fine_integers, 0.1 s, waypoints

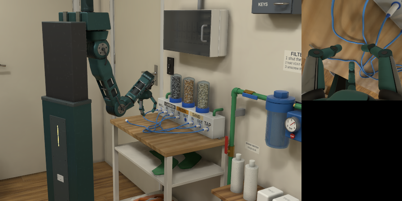R 498 19 82, 23 -1 -97, -27 -96 -6, 58, tips 0 -38 152, 32 19 153, -32 19 152. Base. Camera -1212 -1376 662, 76 61 -23, 62 -78 0
49765,1909,8185,-30639,4381,-3574,5822,0,-3786,15204,3222,1860,15273,-3219,1859,15233,0,0,0

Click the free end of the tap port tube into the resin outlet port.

45120,11229,6873,-30598,3213,-2558,5790,0,-3729,15200,3228,1871,15267,-3226,1870,15227,46,0,8
